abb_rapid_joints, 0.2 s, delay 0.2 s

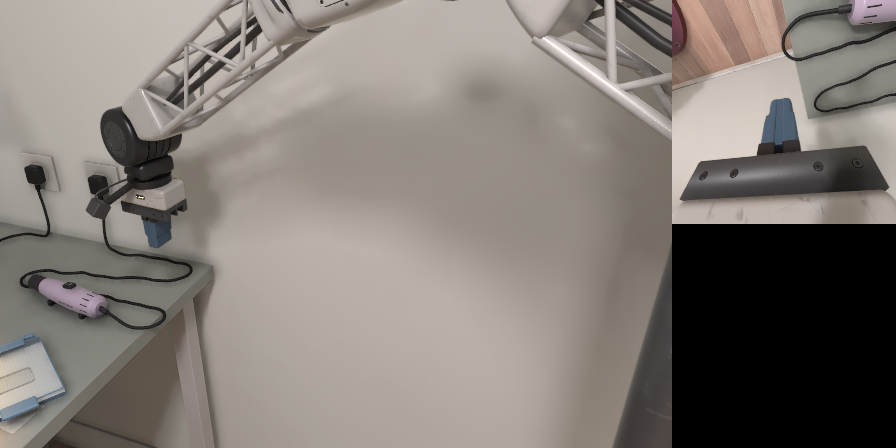R joints -70 13 41 69 0 57 77, 342 869 165, 0 0 -100, 13 99 0, 0. Camera -410 296 662, 84 28 -47, 32 -95 -1
MoveAbsJ [-69.6,13.2,41.3,69.1,0.0,56.5,77.3], vmax, fine, tool0;
g_MoveTo 0.0;

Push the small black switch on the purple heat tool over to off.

MoveAbsJ [-72.3,23.7,37.2,59.7,0.0,59.6,81.0], vmax, fine, tool0;
g_MoveTo 0.5;
